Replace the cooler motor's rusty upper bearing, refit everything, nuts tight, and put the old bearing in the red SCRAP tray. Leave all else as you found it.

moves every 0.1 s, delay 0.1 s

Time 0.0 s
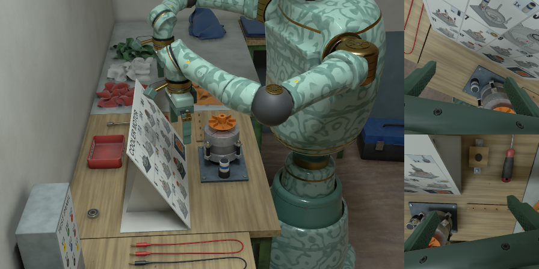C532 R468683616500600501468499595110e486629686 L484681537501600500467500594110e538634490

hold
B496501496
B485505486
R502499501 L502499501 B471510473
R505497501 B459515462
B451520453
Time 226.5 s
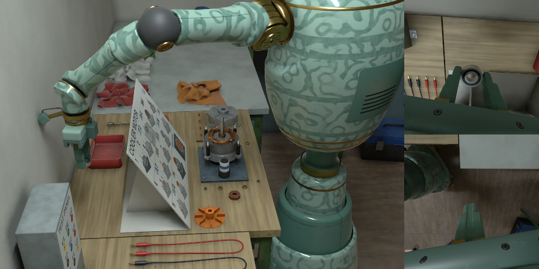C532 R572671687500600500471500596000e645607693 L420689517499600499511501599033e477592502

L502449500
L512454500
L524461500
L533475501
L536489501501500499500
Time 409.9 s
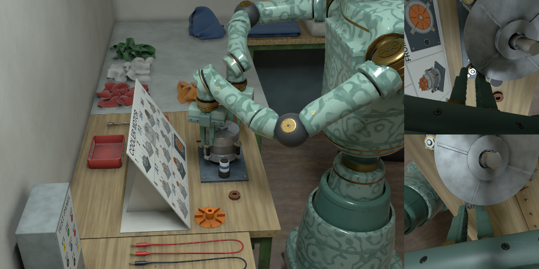C532 R525713600500600500402500521014e538643670 L503713570500600500598500479014e557672525

hold
L500500500
hold
R501499500500501500493 L500499500500502500493
R501499500500508500500 L500499500500509500500
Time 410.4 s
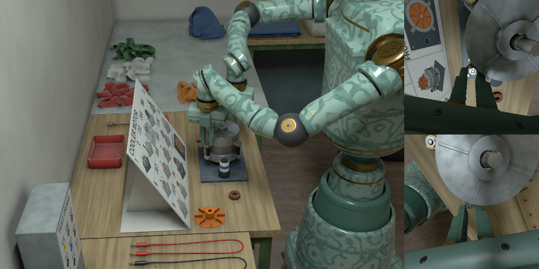C532 R525713600500600500402500521014e538643670 L503713570500600500598500480014e557672525

R500499500501519500500 L500499501500518501500
R501499499501536500500e499496497 L499499501500535501500
R502499498501551500497 L498499502500551500497
R502500498500557500500 L499499502499557500500
R501500497500555500500 L499499503499555501500e501503507
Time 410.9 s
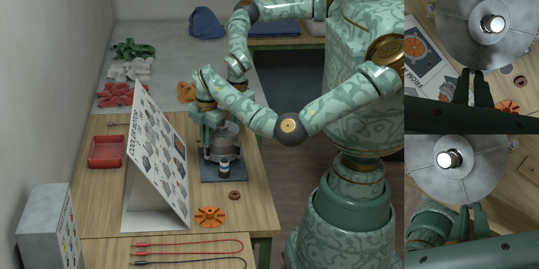C532 R526713599500600500433500574009e538641669 L502713570500600500567500426009e557673526

R501500498500534500500 L500499502500534500500
R500500499500512500500 L501499500500512500500
hold
hold
R499500500500492501505 L502499499500491500505
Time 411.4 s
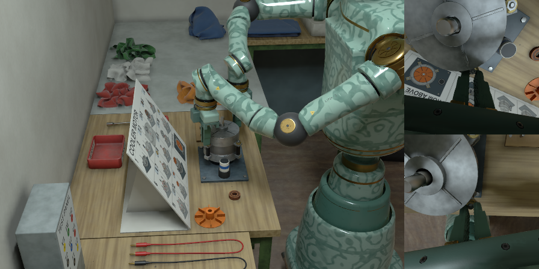C532 R526713599501600500469500595009e537637668 L501713571500600500531500405009e558674528

R499500501500481501500 L502499498500480499500
R499500502499464500500 L502499498501463499500
R499499502499449500500 L502500498501448500500
R498499502500443501500 L503500498500443500500
R498500502500446501500 L504499498501446499500e500499496
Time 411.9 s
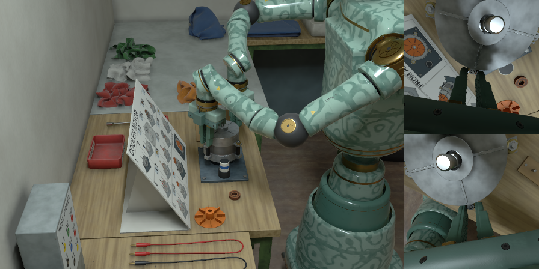C532 R526713599500600500419500558014e538640669 L502713570500600500582500443014e558673526

R498500501500466501500 L503499499501467499500
L501500500500488500500
hold
R501499500500500500500
hold
R501499500500502500493 L500499500500502500493
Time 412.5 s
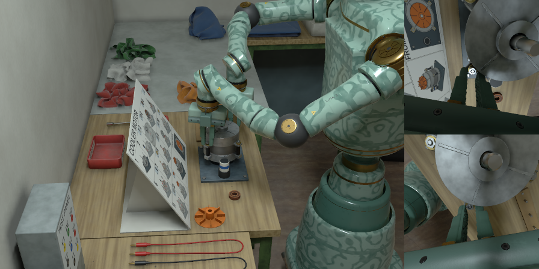C532 R525713600500600500402500521014e538643670 L503713570500600500598500480014e558673525

R501500500500509500500 L500499500500509500500
R500500500500519500500 L499499501500519500500
R501500500500536500500 L499499501499536500500
R502500499500551500497 L498499502499551500500
R502500498501557499500 L499499503499557500497e501504507
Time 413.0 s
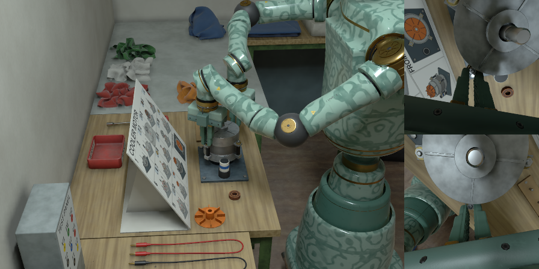C532 R526713600500600500413500549009e538642670 L502713570500600500587500451009e557673526

R502500498501555499500 L499499503500554500500
R501500499500534500500 L500499502500533500500
R500500500500512500500 L501499500500512500500
R500500500
hold
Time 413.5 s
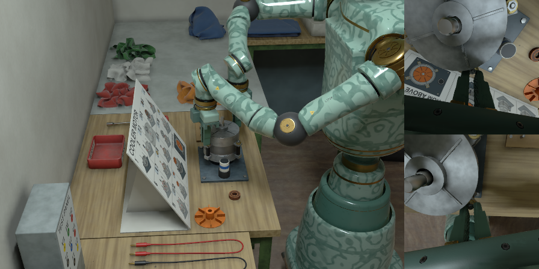C532 R526713599501600500469500595009e537637668 L501713571500600500531500405009e558673528

R500500500500499501505 L501499499500498500505
R500500501500492501500 L501499499500491500500
R500500501500482500500 L502499499500481500500
R499499501499464500500 L502500498500464500500
R499499502499449500500 L502500498501449500500
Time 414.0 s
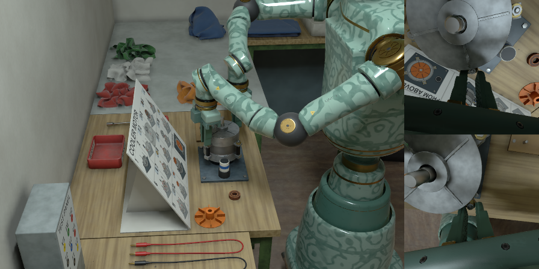C532 R526713599500600500456500590014e537638668 L502713571500600500544500410014e558673528

R498500502500443501500 L503500498501443500500
R498500502500446501500 L503499499501446499500e500499496
R499500501500467501500 L502499499501466499500
R500500500500489500500 L501499500500488500500
R500499500
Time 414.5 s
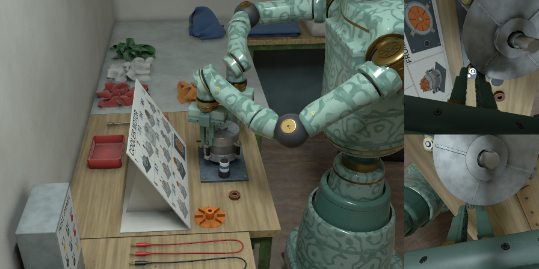C532 R525713600500600500402500522014e538643670 L503713570500600500598500478014e557673525

R501499500500500500500
R501499500500501500493 L501500500500502500493
R501500500500509500500 L500500500500509500500
R501500500500519500500 L500500500500519500500
R501500499500536500500 L499500501500535500500
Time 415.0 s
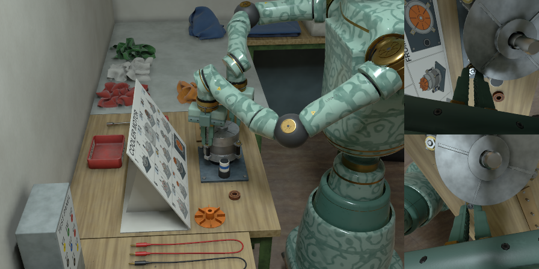C532 R525713600500600500403500526009e538643670 L503713570500600500597500474009e557673525

R502500499500551500500 L498500502499551500497
R502500498501557500497 L499500502499558500500e501504508
R501500498501555500500 L499500502499555500500
R501500498500534500500 L500500501500534500500
R500500500500512500500 L501500500
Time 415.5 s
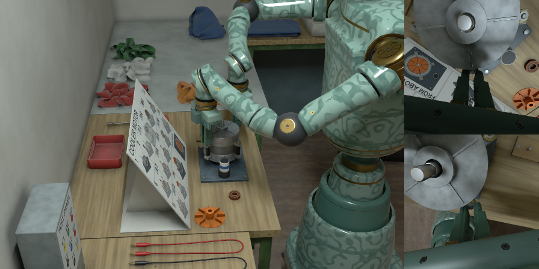C532 R526713599500600500459500591009e537637668 L502713571500600500541500409009e557674528

R500500500 L501500499500502500500
hold
hold
R500500501500492500505 L502500499500491500505
R499500501500481500500 L502500498500480500500
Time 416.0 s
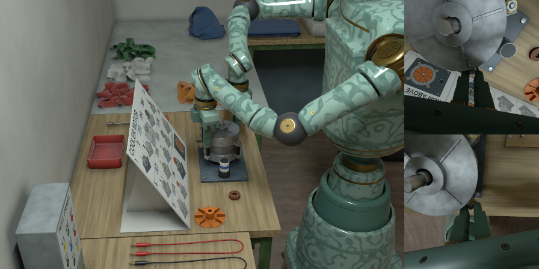C532 R526713599500600500469500595009e537637668 L502713571500600500531500405009e558674528

R499499501499464501500 L502500498500464500500
R499499502499449501500 L502499498501449500500
R498500502500443501500 L503499498501443499500
R497500502500446501500 L503500498501446499500e501499497
R499500501500467500500 L502500499500467500500
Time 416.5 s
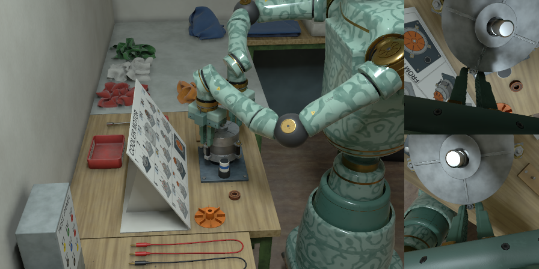C532 R525713600500600500413500549014e538641670 L502713570500600500588500452014e557673525

R501500500500488500500 L502499500500489500500
R501499500
L500500500
hold
R501500500500502500493 L500499501500501500493
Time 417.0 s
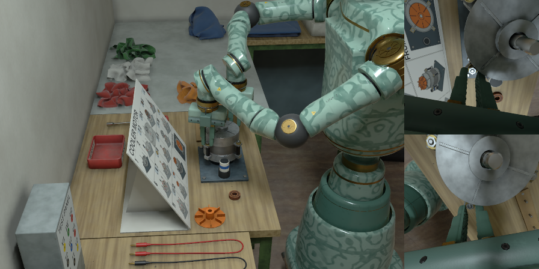C532 R525713600500600500402500520014e538643670 L503713570500600500598500480014e558673525

R501500500500509500500 L500499500500508500500
R501500499500519500500 L500499500500519500500
R501500499500536500500 L499499501499536500500
R502500498501551500500 L498499502499551500497
R502500498501558500497e498491495 L499499503500557500500
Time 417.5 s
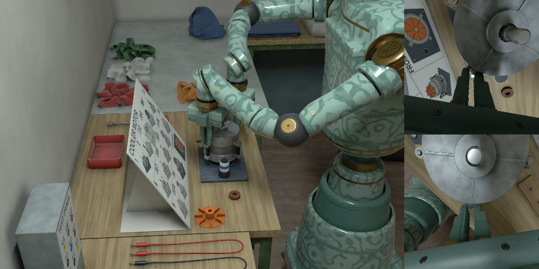C532 R526713600500600500413500549009e538641670 L502713570500600500587500451009e558673526

R501500497500555500504 L499499503500554500500
R500500498500534500500 L500499502500534500500
R500500499500512500500 L501499500500512501500
hold
hold
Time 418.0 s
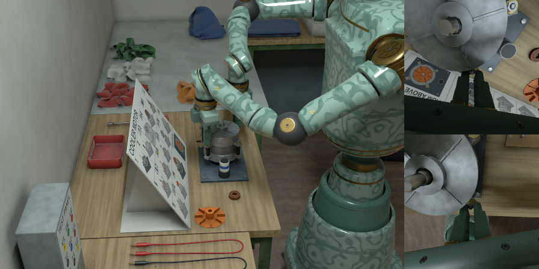C532 R526713599500600500469500595009e537637668 L502713571500600500531500405009e557673528

hold
hold
R499500500500492500510 L501500499500492499505e501501502
R499500501500481501505 L502500499500480499500
R499500502499464501500 L502500498500464500500
R499500502499449500500 L502499497500449500500
